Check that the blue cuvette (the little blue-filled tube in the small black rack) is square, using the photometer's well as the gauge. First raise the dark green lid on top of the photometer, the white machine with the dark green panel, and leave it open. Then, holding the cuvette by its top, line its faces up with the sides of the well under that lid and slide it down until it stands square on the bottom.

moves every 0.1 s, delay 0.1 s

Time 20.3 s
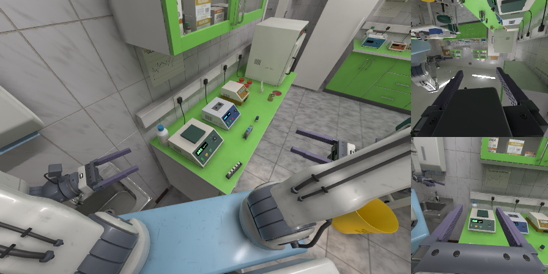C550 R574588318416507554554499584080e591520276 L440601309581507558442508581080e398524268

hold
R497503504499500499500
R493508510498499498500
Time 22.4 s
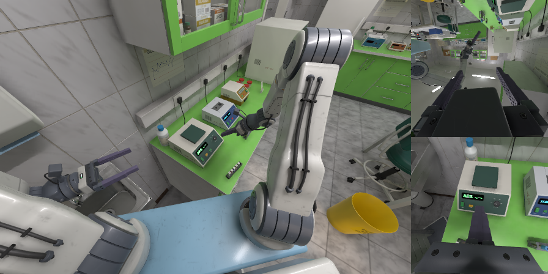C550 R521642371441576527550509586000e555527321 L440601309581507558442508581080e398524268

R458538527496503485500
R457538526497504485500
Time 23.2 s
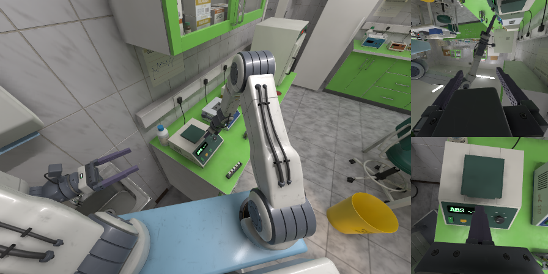C550 R500661383464590525556500583000e529540332 L440601309581507558442508581080e398524268

hold
R498505502 L507501503500502502500
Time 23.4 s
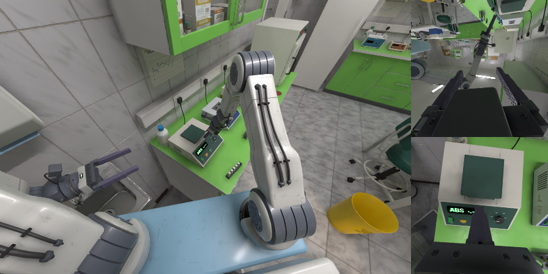C550 R500661384464590525556500583000e529540332 L440601309581507558442508581080e398524268

R497510503500501500500 L515503507501505505500
R494518505 L528506513502509509500
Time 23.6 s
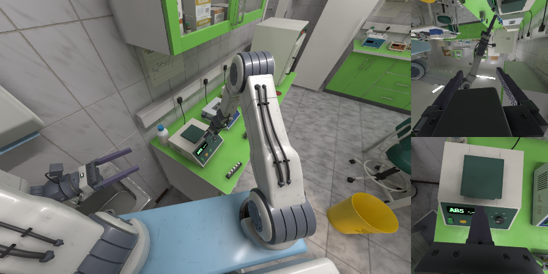C549 R500662384464590525557500582000e529540333 L441601309582508557443507582080e398524268

R493522506 L538508516503513512500
R493520507 L545510516505515514500
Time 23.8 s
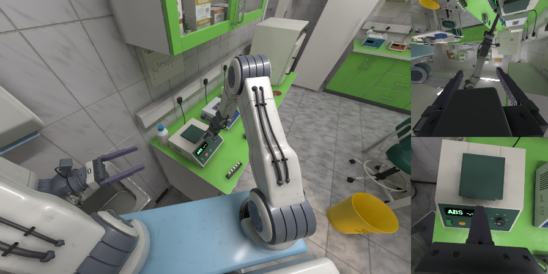C550 R499665385464590525557500582000e528542334 L446602312584512552447503585080e401522272

R494515506 L547510515506516515500
R494508505499500498500 L546510512507516515500
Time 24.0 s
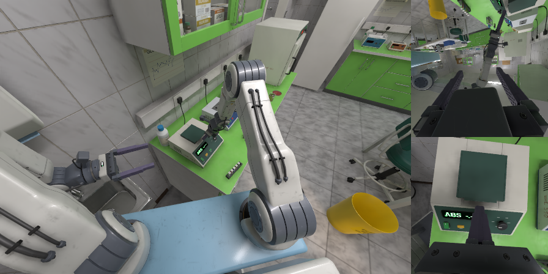C550 R497669386464590525557500582000e527546336 L454604314588518544456496590080e407521277

R493504505497500497500 L545510509507516514500
R492501506497500496500 L544511506508516513500
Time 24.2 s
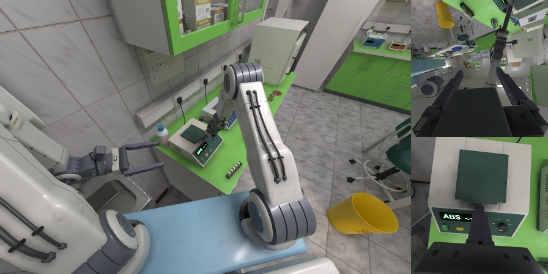C550 R496670387465590525557500582000e526548337 L462606317590524536466488593080e414519282

R491499506498500496500 L543511503508517512500
R491495506499500497500 L540511502509517512500
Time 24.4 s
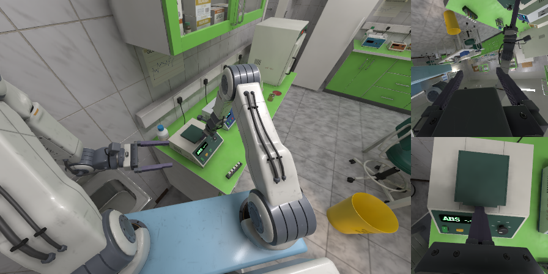C550 R495670388467592522557500582000e525549337 L470608318591530528476482595080e420517285

R489488509 L537512503509518511500
R487478510 L533513504510518510500
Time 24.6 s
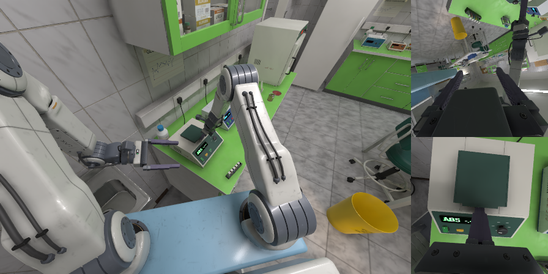C549 R494670388469593522557500582000e523549337 L477610318591535520488475596080e426516288

R484469512501500502500 L531513505510518509460
R479461515503500504500 L528514506510518509460
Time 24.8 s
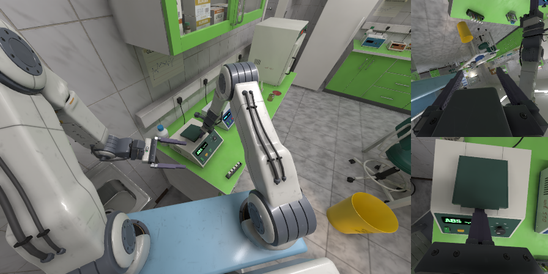C550 R492666389469593521557500582000e522547336 L483612319591540512501469595080e432516290

R475457517504500505500 L526515509510518508460
R469459521505500507500 L523517510511518508500
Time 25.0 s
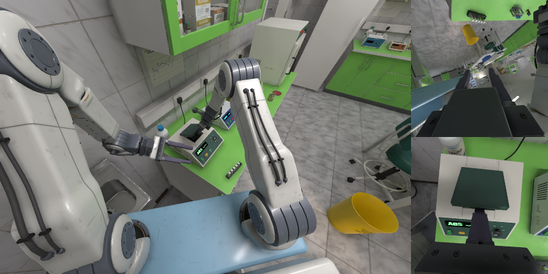C549 R489659392467592523557500582000e522544334 L488615320590544504513464592035e436517293

R464464524505500508500 L521518511511518508500
R461472527505500508500 L519519512511518508500
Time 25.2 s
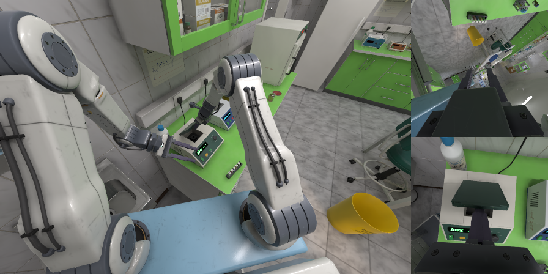C550 R484652396464590526557500582000e521541332 L492618322587548497525459588034e440518296

R459480529504500506500 L517520514511518508500
R462489526503500504500 L516522515511518508500
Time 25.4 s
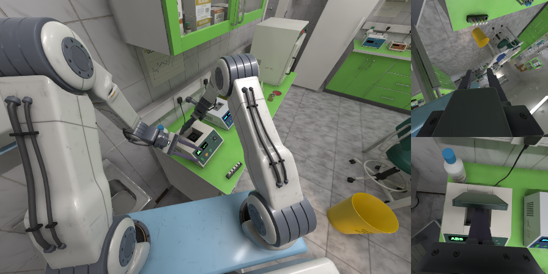C550 R477647400460587528557500582000e520541331 L496621324584553491537455581034e444520298

R468495522 L514523515511518508500
R478499515 L514523514511518508500
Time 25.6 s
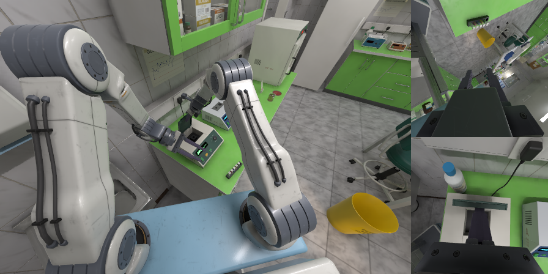C550 R470645405458586529557500582000e517544332 L498625326580558486548452573034e447522301

R487500509 L513523513511518509500
R500499500 L513523512511517509500
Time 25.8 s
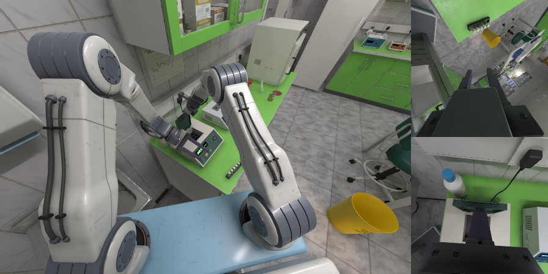C550 R466645408458586530557500582000e515547333 L501629329575563481558450564034e451525304

R513498492 L513523511511517509500
R533495487499503500500 L514522509512517509500
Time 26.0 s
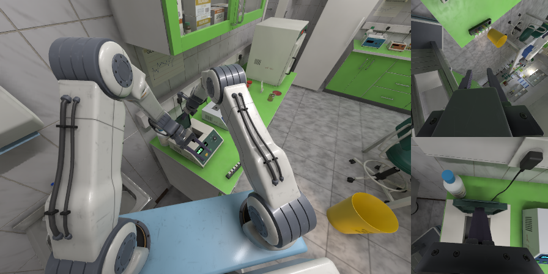C550 R466645407458586530557500582000e514548333 L503633331570568477567449554034e454527306

R549493484497507500500 L515521508512517509500
R560490483496510500500 L516520505513516510500
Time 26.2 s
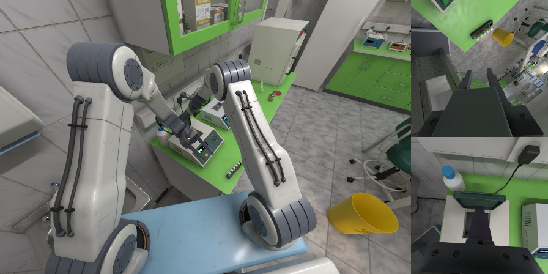C550 R472644405458586530559500581000e516545332 L506637333563573475575450543034e458529308

R564489483495512500500 L517518504513516510500
R565488484495513499500 L518517502513516509500
